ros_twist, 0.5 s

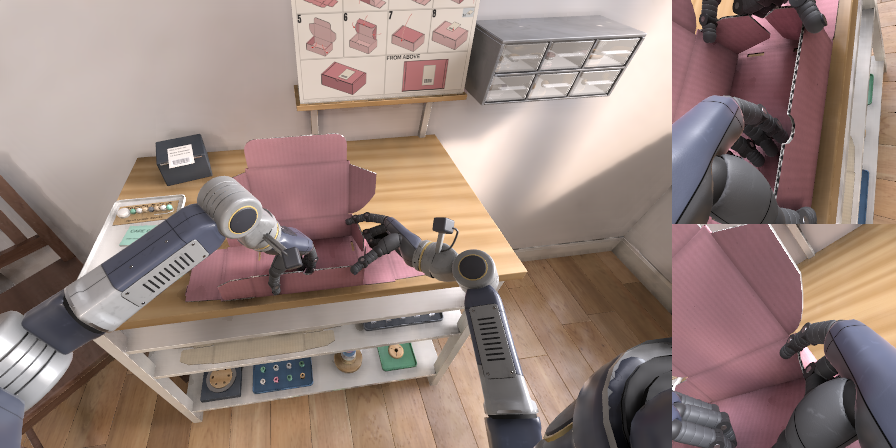R 520 -157 837, 24 92 -30, 96 -26 -3, 83, tips 21 -30 115, 24 96 124, 5 40 64, -10 38 58, -22 37 54. L 481 -23 806, -11 18 -98, -52 83 21, 60, tips 16 -10 124, 20 -88 125, 4 -82 125, -12 -78 122, -27 -80 109. Base. Head -14 46. Camera 106 -20 1336, 68 -17 -72, -24 -97 0

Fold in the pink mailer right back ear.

right_twist: {linear: {x: -0.003, y: 0.002, z: -0.004}, angular: {x: 0.01, y: 0.04, z: 0.00}}
right_gripper: {position: 0.070}
right_thumb: {thumb_x: -0.007, thumb_y: -0.006, thumb_z: -0.004}
right_index: {index_x: 0.000, index_y: 0.000, index_z: 0.000}
right_middle: {middle_x: 0.000, middle_y: 0.000, middle_z: 0.000}
right_ring: {ring_x: 0.000, ring_y: 0.000, ring_z: 0.000}
right_little: {little_x: 0.000, little_y: 0.000, little_z: 0.000}
left_twist: {linear: {x: -0.013, y: 0.012, z: 0.117}, angular: {x: 0.00, y: 0.00, z: 0.03}}
left_gripper: {position: 0.064}
left_thumb: {thumb_x: 0.000, thumb_y: 0.008, thumb_z: 0.000}
left_index: {index_x: 0.000, index_y: -0.006, index_z: 0.000}
left_middle: {middle_x: 0.000, middle_y: -0.011, middle_z: 0.000}
left_ring: {ring_x: 0.000, ring_y: -0.018, ring_z: 0.000}
left_little: {little_x: 0.000, little_y: -0.018, little_z: 0.000}
cmd_vel: {linear: {x: 0.000, y: 0.000}, angular: {z: 0.000}}
head: {pan: 0.00, tilt: 0.00}
